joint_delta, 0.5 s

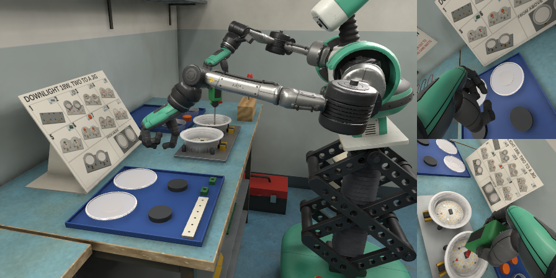R joints 113 34 -83 103 83 -68 32, 535 14 990, -1 1 -100, 76 65 0, 35, tips 15 22 124, 20 72 125, 4 72 126, -13 69 122, -28 68 109. L joints 87 80 -67 93 72 -64 26, 583 466 904, -1 0 -100, -98 -19 0, 5, tips 17 -33 106, 18 -61 108, 7 -44 74, -10 -40 66, -21 -39 60. Torso joints 163. Base. Camera 279 1168 1229, 22 -91 -36, -97 -24 0

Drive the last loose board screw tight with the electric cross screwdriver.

R496501497502493502506485t503545480i500473491m501485495r501494498l500500500 L500501500501500500500501t500500500i500500500m500500500r500500499l499500500 B500500500
